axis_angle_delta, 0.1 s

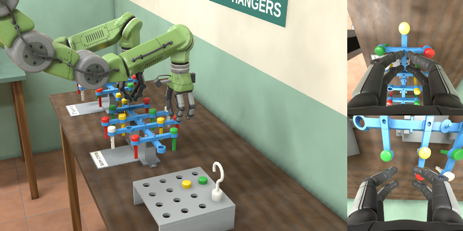R 601 -101 980, 0 0 -100, -8 100 0, 30, tips 18 -23 147, 18 23 146, -18 24 147, -18 -23 147. L 496 100 986, -1 0 -100, 100 1 -1, 3, tips 18 9 147, 18 -9 147, -18 -9 147, -18 10 147. Base. Camera 76 -1334 1584, 34 84 -41, 93 -38 0

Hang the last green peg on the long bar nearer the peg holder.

right position: 0.5 -7.1 -0.3; rotation: -0.07 0.02 1.00 7.0; gripper: 3.1; thumb: 0.0 0.0 0.0; index: 0.0 0.1 0.1; middle: 0.0 0.0 0.0; ring: 0.0 0.0 0.0
left position: 4.8 2.5 0.1; rotation: 0.45 -0.89 -0.04 0.7; gripper: 0.3; index: 0.0 0.0 0.0; middle: 0.0 0.0 -0.1; ring: 0.0 0.0 0.0
base: 0.0 0.0 0.0
